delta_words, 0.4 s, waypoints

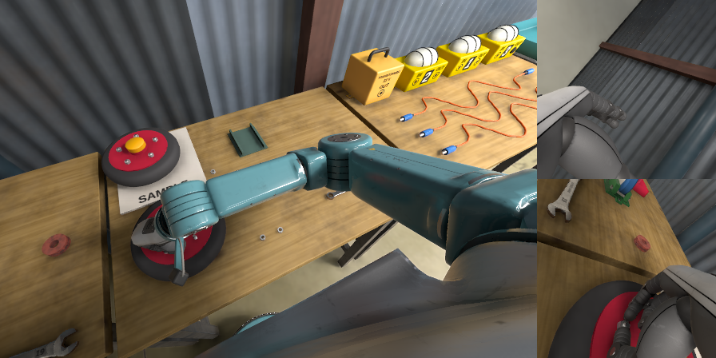R -219 484 160, 1 100 0, -98 0 18, 3, tips 18 35 106, 19 61 107, 7 43 72. L -552 -97 72, -34 -2 94, 90 26 34, 96, tips 15 12 123, 21 -106 124, 4 -106 125. Base. Head -25 54. Camera 534, 0 81 59, 100 0 0

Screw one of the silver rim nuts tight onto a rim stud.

R left 2 up 1 near 1 ccw 42 open 1t499499500i501500500m500500500 L right 0 B500500500
